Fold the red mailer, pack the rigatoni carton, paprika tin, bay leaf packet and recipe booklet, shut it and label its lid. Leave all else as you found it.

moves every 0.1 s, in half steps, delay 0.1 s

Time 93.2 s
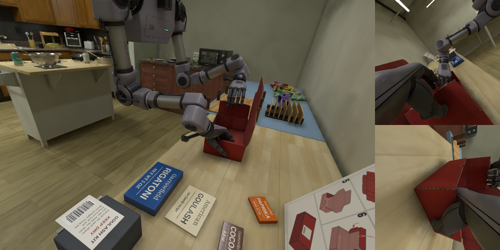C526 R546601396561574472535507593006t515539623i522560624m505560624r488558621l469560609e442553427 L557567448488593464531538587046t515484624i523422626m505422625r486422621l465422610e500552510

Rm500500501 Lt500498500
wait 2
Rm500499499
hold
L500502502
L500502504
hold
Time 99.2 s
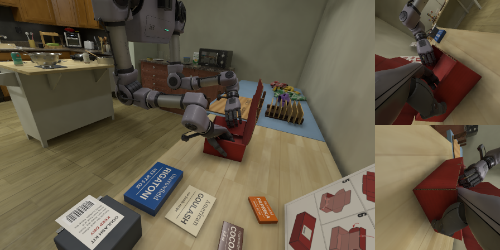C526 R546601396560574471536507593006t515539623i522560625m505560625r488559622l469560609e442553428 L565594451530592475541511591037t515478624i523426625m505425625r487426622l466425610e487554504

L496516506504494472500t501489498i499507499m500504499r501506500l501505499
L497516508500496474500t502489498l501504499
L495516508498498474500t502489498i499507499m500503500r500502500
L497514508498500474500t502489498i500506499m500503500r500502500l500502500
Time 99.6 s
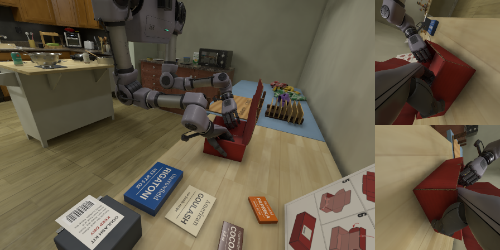C526 R546601396560574470536507593006t515539623i522560625m505560625r488559622l469560609e442553428 L565596452548585479538502592027t514472623i522431625m505430624r487432622l467432609e477553501

L497514510496500476500t502488498i499507499m500504500r500502500l500502500
L499510512489504481500t502488497i500507499m500504500r500503500l500502500
L503510516485510487500t502487496i499509498m500504499r500503500l501503500
L505508516484514497500t503487496i499511497m500504499r500503500
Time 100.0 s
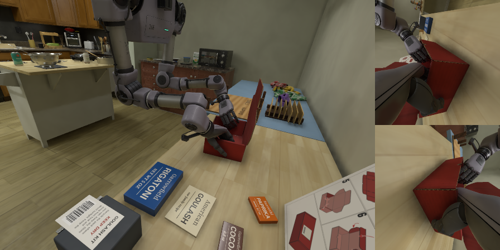C526 R546601396560574470536508593006t515539623i522560625m505560625r488559622l469560609e442553428 L566596453559576474540501592019t514467622i522432625m505434624r488435622l468434609e471553504

L503508514486516503500t503487496i499514496
Rm500498499 L503508510486516505500i499516496m500504499l500501500
L501506510488514505500t502488497i499517496m500505499
L501506510490512505500t503486496r500501500l500501500
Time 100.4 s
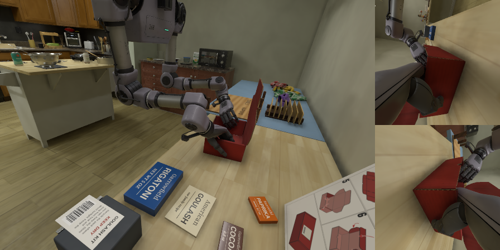C526 R546601396560574470536508593006t515539623i522560625m505560625r488559622l469560609e442553428 L566597454555573459549512587017t515465622i522431625m505434624r488437621l468436609e476555515

L501506508494508504500i498519495m500506498
L500506506502498500500t503485495i498519494m500507497
Rt503512496 L498506502510490497500t503485494i498521493r500504499
L498506502510492497500
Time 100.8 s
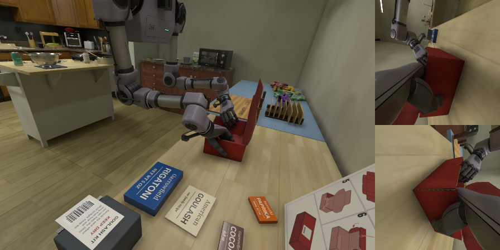C526 R546601396560574470536508593006t515539623i522560625m505560625r488559622l469560609e442553428 L566596454554573458549513586016t515464622i522431626m505434625r488438622l469437609e478555517

Rm500498500 Lt503483493i498522493m500508497r500504499
Lt503481492r500502499
Lt504480492i498522493
L500508506502500498500t503484494i499517495m500506498r500501500
L500508504508496497500t501495499i500506499m500502500
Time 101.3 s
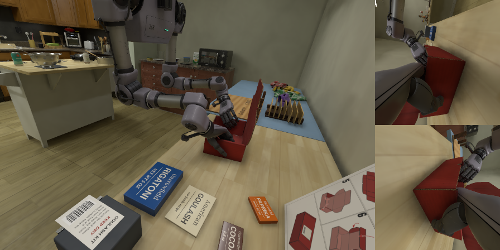C526 R546601396560574470536508593006t515539623i522560625m505560625r488559622l469560609e442553428 L566596454555573460548511587016t515464622i522431626m505435624r488439621l469437609e477555515

L498508504512490495500t500501500i500499500m500499500r500500501
L498508502514486495500r500499500l500499500
L498508502514488495500t501500501i500505499m500501500r500500499l500500501
L500506502510490497500t503485496i499514497m500506499r500502499
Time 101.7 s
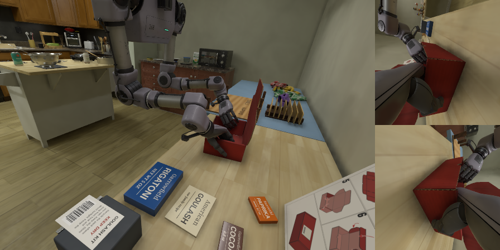C526 R546601396560574470536508593006t515539623i522560625m505560625r488559622l469560609e442553428 L566597454560574469542503591020t514466622i523429626m505433625r488438622l469437609e473554510

L500504506506494498500t504471488i498521494m500510497r500504499l500501500
L499504508500500500500t505467484i498523493m500510496r500504499
L501504508496508502500m500511496r500505499
L501502508490512505500
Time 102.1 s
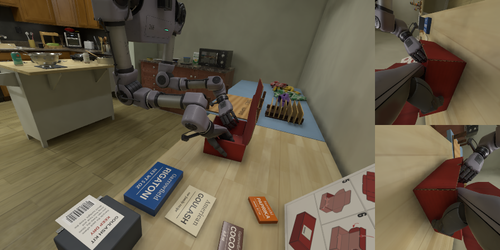C526 R546601396560574470536508593006t515539623i522560625m505560625r488559622l469560609e442553428 L566597454561574472540502592016t515464623i522431626m505435625r488439621l469438609e471554507

L501502508487514507500
L501502508485516507500r500504499
L502500506486514505500
L500498504488510505500
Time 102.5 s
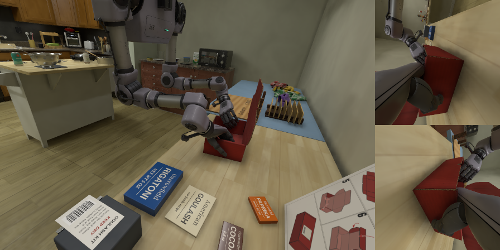C526 R546601396560574470536508593006t515539623i522560625m505560625r488559622l469560609e442553428 L567597455554573458550512586007t515460621i522437625m505438624r488440622l469437609e478555517

L498500502494508504500t504474486i499515494r500504498
L496500500502500500500t504471485i499512496m500506498r501507497l501503500
Rt503512495 L496502500506494496500
L496500498504496498500
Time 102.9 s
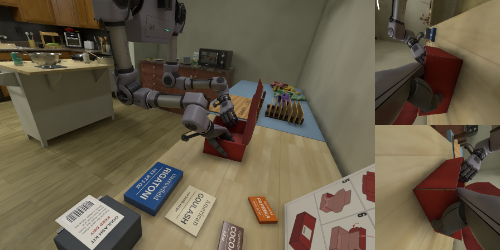C526 R546601396560574471536507593006t515539623i522560625m505560625r488559622l469560609e442553428 L567597455555573460548511587003t514459621i522440624m505440624r488441621l469439609e477555516

hold
L498500498500500500500r500506498l500502499
hold
hold
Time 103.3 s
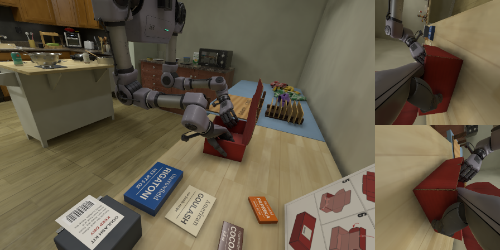C526 R546601396560574471536507593006t515539623i522560625m505560625r488559622l469560609e442553428 L566597455556574462548510587003t514459621i522440624m505440624r488441621l469440609e477555516

R496506500508490497500t504515494i500498499m500498499 L498504500500500500500t504474487i499511496m500505498l499500500
R496502498517480493500t505520492i500495498m500497498 L498506500502498500500t504478490i499509497m500504499l499500500
R494496494521474491500t505521491 L498508500502496498500t503481491i500508497l499500500
R495494492521474491500t504522490i500497499r500497499l500499500 L498510500502496498500t503483493i500507498m500504499l499500500
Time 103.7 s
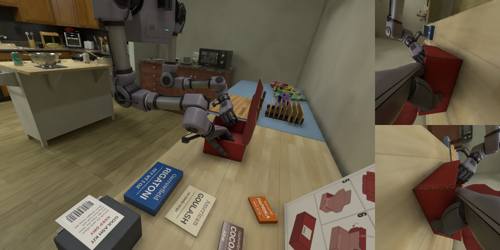C526 R546600396564575482528499596006t516538624i521558624m505558624r488558622l469560609e441554420 L566597455556574463547509588004t514458621i522439624m505440624r488441621l469439609e476554515

R495498492515480493500t503523490m500499500 L502512504t503485494i500506498m500503499r500505498l499500500
R493502491 L502514504t503486494l499500500
R494510496t501523490 L502522506t502487495l499500500
R492516495 L502530506t502489496l499501500
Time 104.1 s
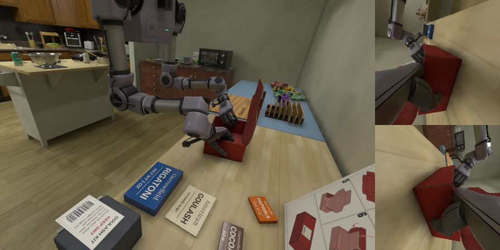C526 R546600396565575489523494597006t517538624i521558624m505558624r488558621l469559609e441554414 L566598455557573463546508588004t514457621i522438625m505438625r488440621l469438609e475554514

R492522495 L502538506t503488495i499509497r500503499
R492528495t501519492i500495498m500497498 L502542506
R492530495 L500542506t504489496r500503499
R492530495m500497499 Lr500503499l500501500
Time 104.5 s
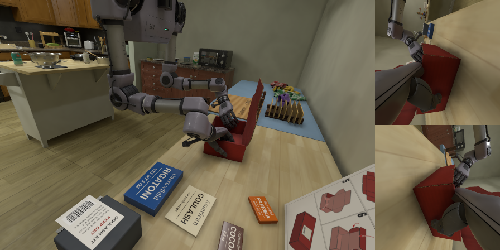C526 R546600396564576488524494597005t516538624i521558623m505558624r488558621l469559609e441554414 L567599455557574463545509589004t513457621i522438624m505438625r488439622l469438609e475554514

L497540508
R490528497503490492500 L497540508
hold
hold
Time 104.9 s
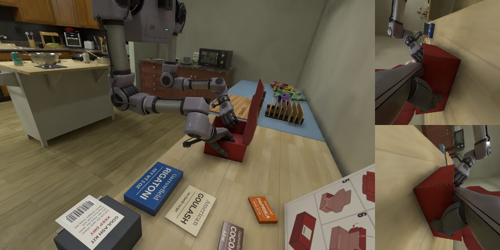C526 R546600396564576489524494597005t515538623i521558623m505558624r488558621l469559609e442554414 L567599455556575464545510589004t513457621i522438624m505438625r488439621l469438609e476554514

R488524497t501510497i500498500m500499500r500499500 L497536508t502495498i500504499m500502499r500501500
R488520497t501500500i500500501m500499500r500499500 L497530508t500499500i500501500m500501500r500501500l500499500
R488516497t500499500i500501500m500501500r500501500l500501500 L497526508t500501500i500499500m500499500r500499500
R490506497503490492500 L497516508500502494500l500499500
R492474495506486498500t500500499i500501500m500502500r500502500l500502500 L494486502500502502500t500501500i500499500m500499500r500499500l500499500
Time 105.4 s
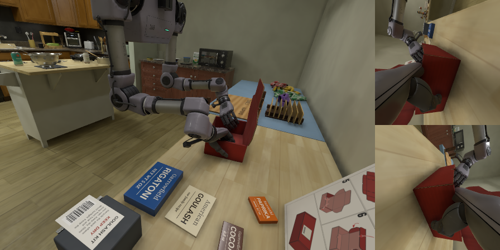C526 R546600396564576489524494597008t515536624i521558624m505558624r488558622l469559609e442555414 L567599455555576464545509589007t512459621i522436625m505437625r488438622l469437609e476555514

R496440496512484507500i500501500r500502500l500502500 L490450497499500510500t500501500m500499500r500499500l500498500
R502420496515488517500t500496500i500505500m500505500r500505500l499505500 L492424495503500520500t500505501i500496500m500496500r500495500l499495500
R502422498516494527500t500488501i501511501m500509501r499510500l498508500 L496422500508498531500t502514502i501494500m500494500r499493500l499493500
R496434498515500535500t500487501l498508500 L498434506511498537500t503517502l499495500
